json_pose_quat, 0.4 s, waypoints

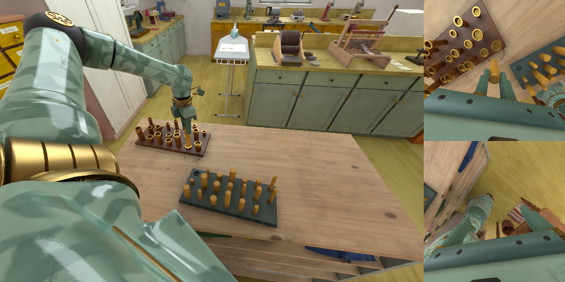R 329 -336 368, 0 1 -100, 0 -100 -1, 110. L 389 503 172, -1 -1 -100, -23 -97 1, 22. Base. Camera 95 59 612, 50 51 -70, 71 -70 0
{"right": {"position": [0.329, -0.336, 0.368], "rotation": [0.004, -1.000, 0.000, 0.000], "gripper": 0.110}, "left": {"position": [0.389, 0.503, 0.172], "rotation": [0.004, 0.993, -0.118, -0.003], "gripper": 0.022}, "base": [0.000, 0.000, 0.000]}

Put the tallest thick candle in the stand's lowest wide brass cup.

{"left": {"position": [0.407, 0.538, 0.148], "rotation": [0.000, 0.993, -0.115, 0.000], "gripper": 0.000}}
